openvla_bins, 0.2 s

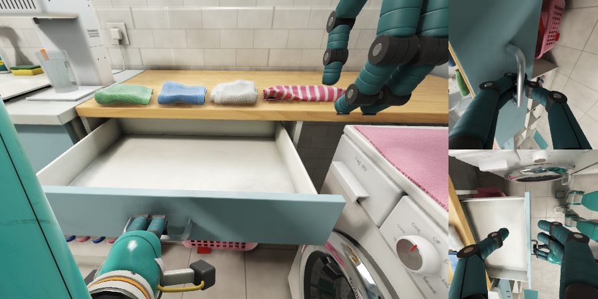R 120 -66 189, 0 75 66, -4 66 -75, 47, tips 0 -33 146, 12 32 147, -12 32 147. L -111 141 302, -16 8 98, -3 100 -9, 0, tips 0 0 143, 12 -2 144, -12 -5 145. Base. Head 0 33. Camera 1063, 0 -84 -55

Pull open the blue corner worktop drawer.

128 128 128 128 128 128 96 128 128 128 128 128 128 128 128 128 128 129 127 128 128 128 0 128 128 128 128 128 128 128 128 128 128 128 128 128 128
